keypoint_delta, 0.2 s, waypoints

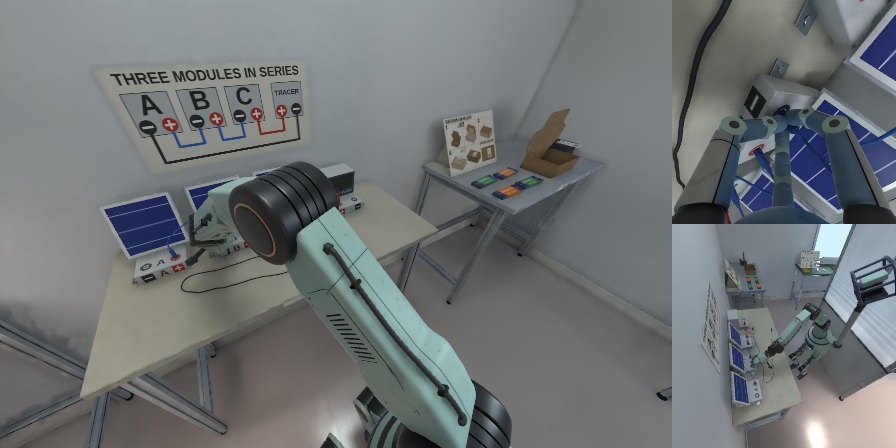R -390 525 550, -35 71 61, -36 -70 62, 2, tips 0 -4 140, 11 4 144, -11 3 144. Base. Camera 1443, 0 63 77, 100 0 0

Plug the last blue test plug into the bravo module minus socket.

R501498499511520482490480518t500482507i511509503m489510503
